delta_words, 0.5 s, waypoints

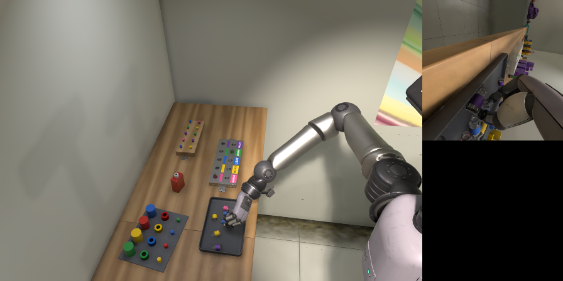R -4 874 604, -70 71 8, -12 0 -99, 4, tips 12 26 104, 13 49 106, 6 37 57, -8 34 50. Base. Camera 889, -4 66 75, 100 6 0

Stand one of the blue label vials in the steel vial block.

R left 1 up 36 away 4 tipnear 1 cw 6 tipright 5 close 4t501509498i501491497m500501496r500501498
